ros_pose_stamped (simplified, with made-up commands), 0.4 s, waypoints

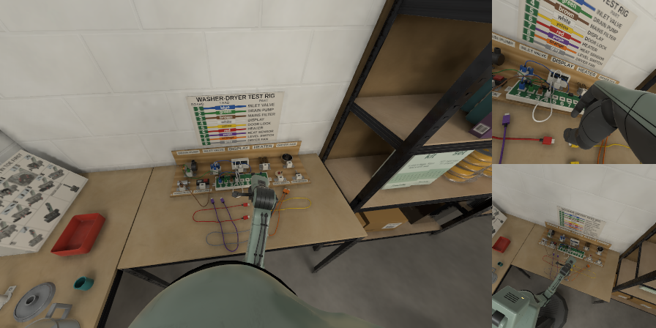R 543 -187 946, 21 12 -97, 86 -49 13, 15, tips 19 32 149, 21 80 150, 8 52 90, -13 49 80. Base. Head -17 46. Camera 107 -24 1627, 67 -20 -72, -29 -96 0
pose: {position: {x: 0.5429, y: -0.1866, z: 0.9457}, orientation: {x: 0.856, y: 0.503, z: 0.122, w: 0.004}}
gripper: {position: 0.0146}
thumb: {thumb_x: 0.0194, thumb_y: 0.0325, thumb_z: 0.1486}
index: {index_x: 0.0206, index_y: 0.0801, index_z: 0.1500}
middle: {middle_x: 0.0077, middle_y: 0.0522, middle_z: 0.0897}
ring: {ring_x: -0.0134, ring_y: 0.0485, ring_z: 0.0797}
base: {forward: 0.0000, left: 0.0000, turn_left: 0.000}
head: {pan: -0.296, tilt: 0.800}

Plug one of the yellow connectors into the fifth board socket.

pose: {position: {x: 0.4879, y: -0.2646, z: 0.8866}, orientation: {x: 0.735, y: 0.636, z: 0.179, w: -0.153}}
thumb: {thumb_x: 0.0200, thumb_y: 0.0324, thumb_z: 0.1491}
index: {index_x: 0.0205, index_y: 0.0804, index_z: 0.1499}
middle: {middle_x: 0.0077, middle_y: 0.0524, middle_z: 0.0899}
ring: {ring_x: -0.0134, ring_y: 0.0483, ring_z: 0.0793}
